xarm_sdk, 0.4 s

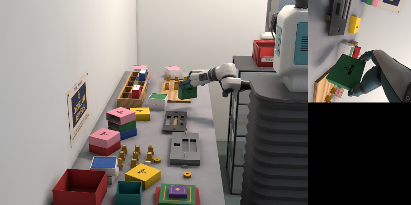R 400 -395 133, 45 -79 -43, 87 50 0, 86, tips 15 -4 125, 23 97 125, 6 97 126, -11 43 56, -22 42 51. Base. Camera 405 1566 738, 8 -94 -34, -100 -9 0
arm.set_servo_cartesian([399.9, -395.5, 132.8, -179.9, 64.8, 119.9])
arm.set_gripper_position(762)
arm.move_thumb(14.9, -4.1, 124.9)
arm.move_index(23.4, 96.6, 125.4)
arm.move_middle(6.5, 97.1, 125.5)
arm.move_ring(-10.6, 42.6, 55.9)
arm.move_little(-22.3, 42.1, 50.8)
base.move(0.0, 0.0, 0.0)

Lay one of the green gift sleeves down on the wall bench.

arm.set_servo_cartesian([397.3, -393.7, 83.0, -179.0, 64.6, 120.7])
arm.set_gripper_position(632)
arm.move_thumb(16.0, 10.3, 126.7)
arm.move_index(22.8, 87.9, 126.4)
arm.move_middle(5.7, 91.4, 125.6)
arm.move_ring(-10.8, 42.8, 55.8)
arm.move_little(-21.9, 42.1, 50.6)
